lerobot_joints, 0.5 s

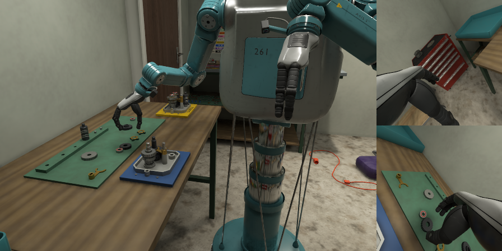R joints -29 23 27 129 2 -83 56, 253 -497 105, 1 -1 -100, 46 -89 1, 51, tips 15 14 124, 23 80 125, 6 80 125. L joints 63 18 -54 115 32 -111 63, 468 66 316, 0 0 -100, -100 0 0, 96, tips 15 12 123, 21 -106 124, 4 -106 125. Torso joints 419. Base. Camera 1014 95 471, -85 -38 -37, -40 91 -2
{"right_j1.pos": -28.9, "right_j2.pos": 23.3, "right_j3.pos": 27.1, "right_j4.pos": 129.0, "right_j5.pos": 2.4, "right_j6.pos": -82.9, "right_j7.pos": 56.2, "right_grip.pos": 53, "right_thumb_x.pos": 15.3, "right_thumb_y.pos": 13.6, "right_thumb_z.pos": 124.5, "right_index_x.pos": 23.4, "right_index_y.pos": 79.7, "right_index_z.pos": 125.2, "right_middle_x.pos": 6.5, "right_middle_y.pos": 79.8, "right_middle_z.pos": 125.3, "left_j1.pos": 63.2, "left_j2.pos": 18.4, "left_j3.pos": -54.2, "left_j4.pos": 114.8, "left_j5.pos": 31.6, "left_j6.pos": -111.1, "left_j7.pos": 63.1, "left_grip.pos": 100, "left_thumb_x.pos": 15.2, "left_thumb_y.pos": 12.0, "left_thumb_z.pos": 123.1, "left_index_x.pos": 21.2, "left_index_y.pos": -105.7, "left_index_z.pos": 124.2, "left_middle_x.pos": 4.1, "left_middle_y.pos": -106.2, "left_middle_z.pos": 125.3, "t1.pos": 419.1, "forward.pos": 0.0, "left.pos": 0.0, "turn_left.pos": 0.0}

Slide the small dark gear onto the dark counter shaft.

{"right_j1.pos": -50.5, "right_j2.pos": 23.5, "right_j3.pos": 44.6, "right_j4.pos": 118.6, "right_j5.pos": 22.6, "right_j6.pos": -54.6, "right_j7.pos": 43.6, "right_grip.pos": 53, "right_thumb_x.pos": 15.5, "right_thumb_y.pos": 13.7, "right_thumb_z.pos": 124.5, "right_index_x.pos": 23.4, "right_index_y.pos": 79.9, "right_index_z.pos": 125.2, "right_middle_x.pos": 6.4, "right_middle_y.pos": 79.6, "right_middle_z.pos": 125.2, "left_j1.pos": 63.3, "left_j2.pos": 18.4, "left_j3.pos": -54.3, "left_j4.pos": 114.8, "left_j5.pos": 31.6, "left_j6.pos": -111.2, "left_j7.pos": 63.1, "left_grip.pos": 100, "left_thumb_x.pos": 15.2, "left_thumb_y.pos": 12.0, "left_thumb_z.pos": 123.1, "left_index_x.pos": 21.2, "left_index_y.pos": -105.7, "left_index_z.pos": 124.2, "left_middle_x.pos": 4.1, "left_middle_y.pos": -106.2, "left_middle_z.pos": 125.3, "t1.pos": 418.9, "forward.pos": 0.1, "left.pos": 0.0, "turn_left.pos": 0.0}
